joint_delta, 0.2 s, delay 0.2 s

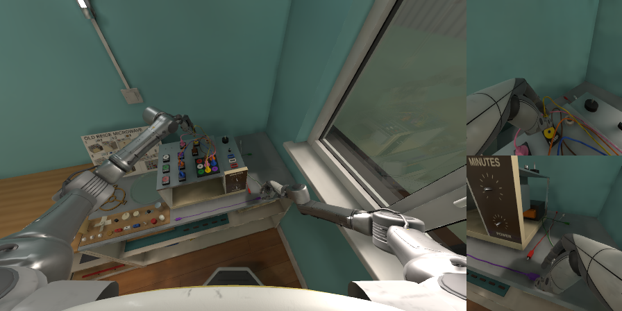R joints 27 42 -74 67 -29 6 122, 559 -172 798, -13 49 -86, 97 26 0, 10, tips 15 32 135, 17 70 136, 7 46 80, -11 44 71. L joints 41 38 -34 83 50 -53 43, 784 216 1082, 2 -44 -90, -100 0 -2, 0, tips 17 -39 135, 18 -61 137, 7 -47 76, -11 -43 67. Torso joints 940. Base. Head 0 49. Camera 135 0 1636, 66 0 -75, 0 -100 0

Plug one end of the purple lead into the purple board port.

R488465516456502517469499t500499500i499500500m500500500r500500500 L483482493470490535481500t504466484i506533483m500500495r500499495 B500500500 E499500
